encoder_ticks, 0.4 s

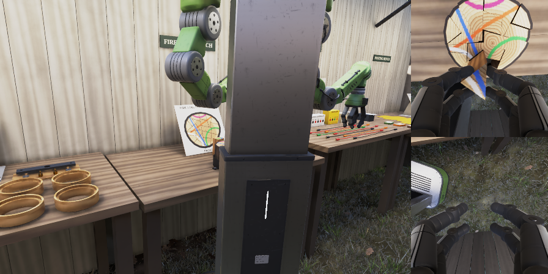R joints 62 -6 53 71 105 165 111, 275 -567 249, 0 0 -100, 36 -93 0, 33, tips 19 -25 147, 18 25 146, -18 25 147, -18 -25 146. L joints -40 -30 71 72 120 148 -88, 348 -29 229, 0 0 -100, 37 -93 0, 15, tips 19 15 146, 18 -16 146, -18 -14 146, -18 15 146. Torso joints 817. Base. Camera -880 268 484, 96 -10 -25, -10 -100 2
2756,1979,2656,2856,3239,3926,3313,33,19,-25,147,18,25,146,-18,25,147,-18,-25,146,1590,1702,2861,2865,3411,3730,1048,15,19,15,146,18,-16,146,-18,-14,146,-18,15,146,817,0,0,2048

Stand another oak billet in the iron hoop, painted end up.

2756,1979,2656,2856,3239,3926,3313,34,19,-24,146,18,25,146,-18,25,147,-18,-25,146,1588,1711,2838,2868,3419,3713,1061,0,19,1,140,18,4,137,-18,6,137,-18,-5,137,817,0,0,2048
